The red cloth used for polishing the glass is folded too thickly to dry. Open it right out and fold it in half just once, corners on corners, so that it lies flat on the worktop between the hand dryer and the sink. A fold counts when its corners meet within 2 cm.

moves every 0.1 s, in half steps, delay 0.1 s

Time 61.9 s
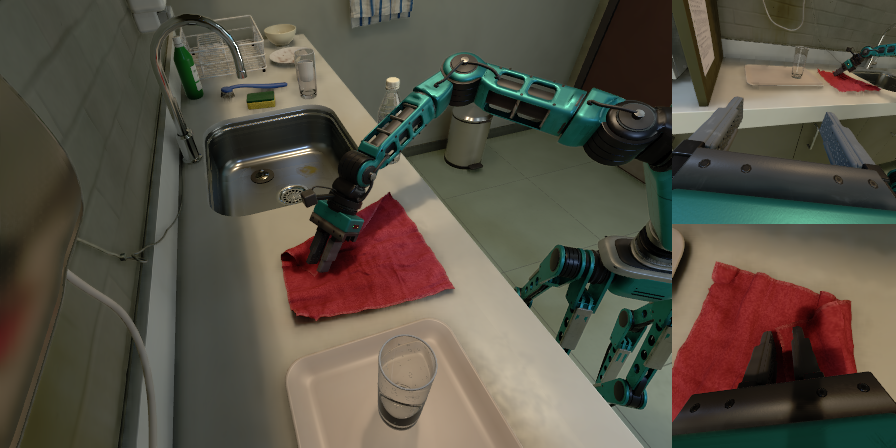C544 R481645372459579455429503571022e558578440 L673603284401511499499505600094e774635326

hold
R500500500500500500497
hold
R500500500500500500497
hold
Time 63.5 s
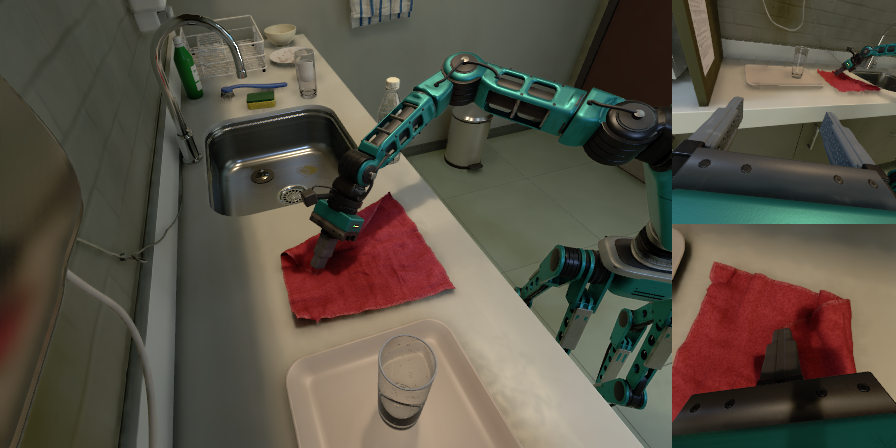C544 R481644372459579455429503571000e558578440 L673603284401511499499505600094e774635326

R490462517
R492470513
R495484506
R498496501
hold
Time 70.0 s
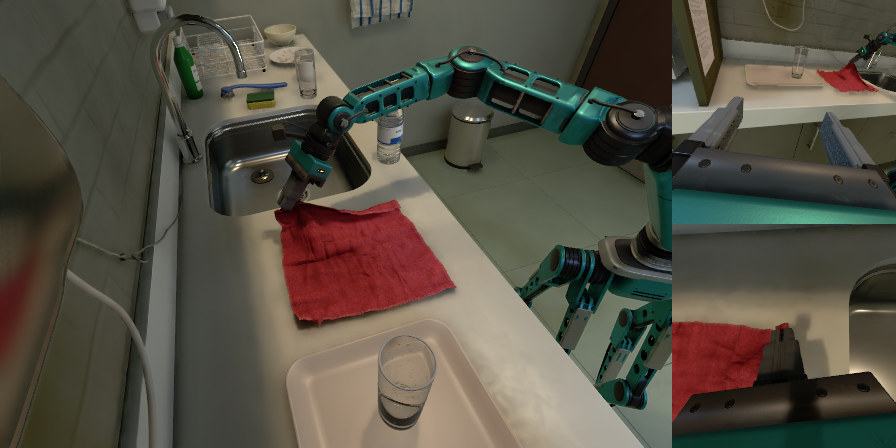C544 R463625399446578469450500586002e561575444 L673603284401511499499505600094e774635326

R480546531500512500500
R482542527501510502500
R484542526501510502500
R484540526500510500500
R486534522500508500521
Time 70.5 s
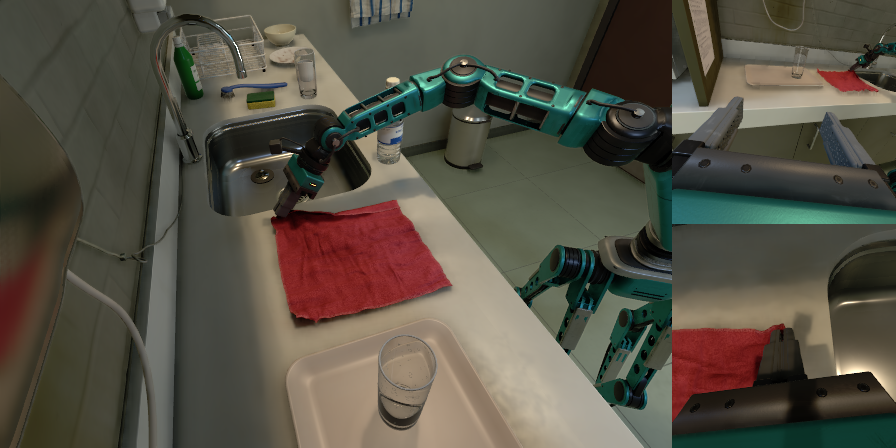C544 R457639408441577475461500592002e559579441 L673603284401511499499505600094e774635326

R492520513
hold
hold
hold
R500502500
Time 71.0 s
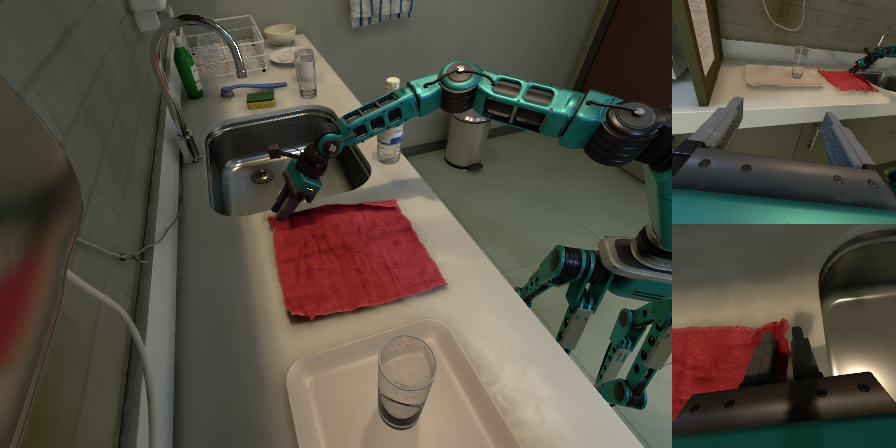C544 R456643411441577477463499593023e557581440 L673603284401511499499505600094e774635326

R500502503
R492502510498502501500
R488504521
R486506525
R486506522
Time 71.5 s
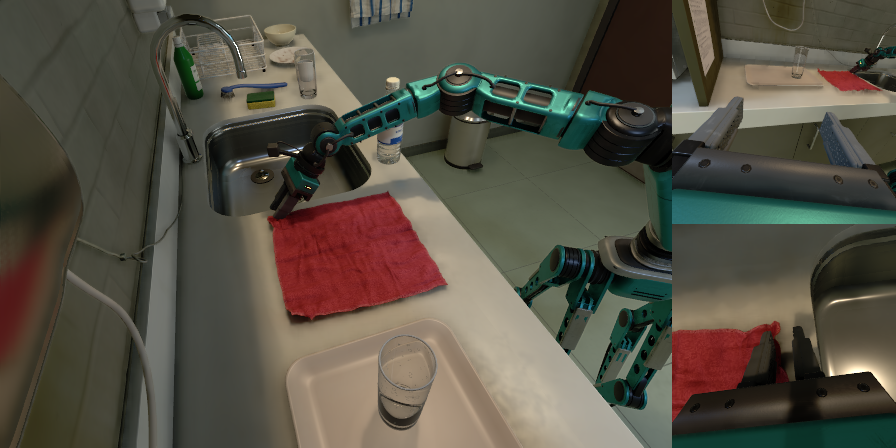C544 R454643414440577477464500593023e557583439 L673603284401511499499505600094e774635326

R492504513
hold
hold
hold
R500472500
R503446500
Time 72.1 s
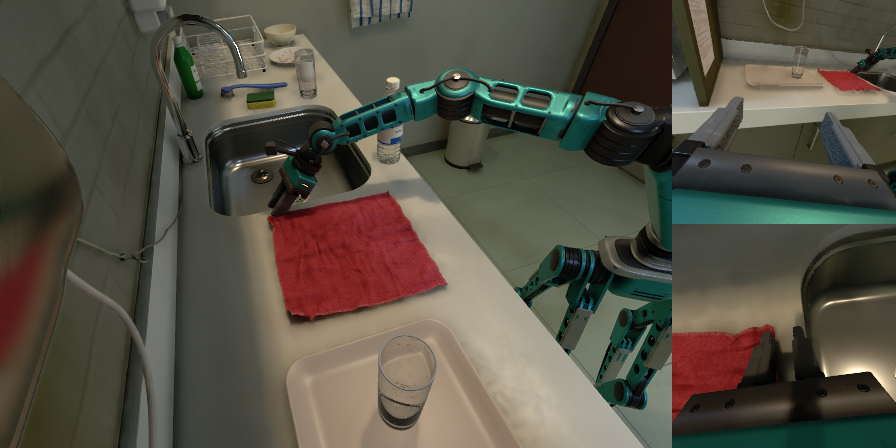C544 R452644416440577477464500593023e556584438 L673603284401511499499505600094e774635326

R518440505500506500500e522472528
R536450509500514500500
R556472514500522497500
R575492516499528496500
R585502516498532497500
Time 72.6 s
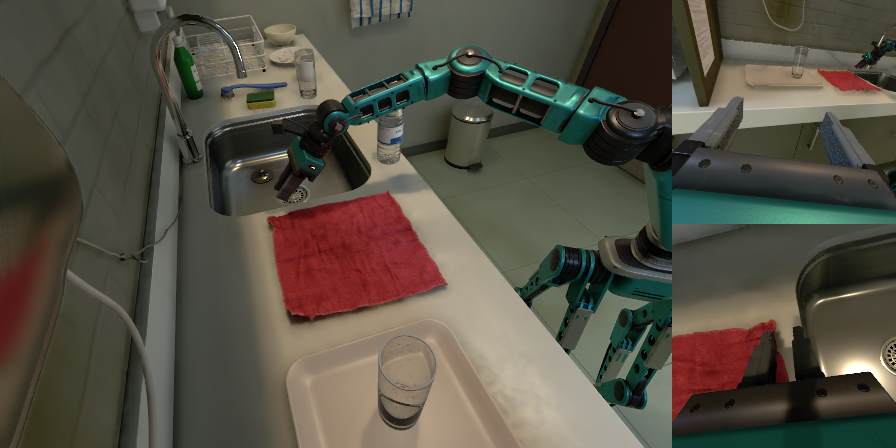C544 R458632418439577481471500596023e563574446 L673603284401511499499505600094e774635326

R589506519498534497500e547420511
R587506517498534494500
R586506518498532494500
R586506518498532494500
R587508520498534494503
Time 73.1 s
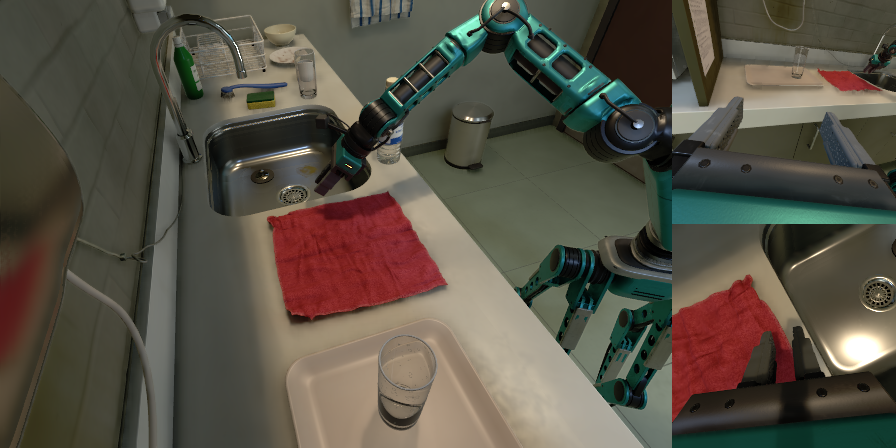C544 R483632423439579502503500600023e576553448 L673603284401511499499505600094e774635326

R587508520498534494500
R586506518498534494500
R584506519498534494500
R581506519499532496500e532490514
R556504514500522497500e526510526
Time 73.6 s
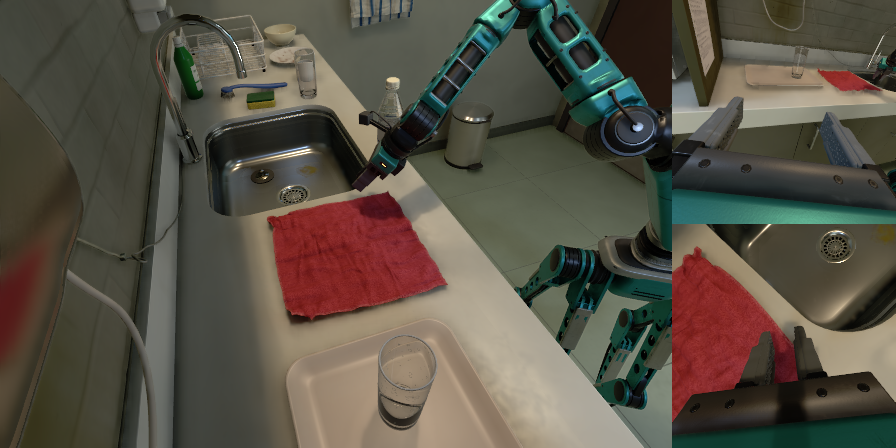C544 R505634428445582517531501595026e586543449 L673603284401511499499505600094e774635326

R527502508500512497500e517532535
R512504504500508497500e510546539
R511502502499506498500e513558547
R512500504500504500500e518596561
R511500505502504499500e520634567
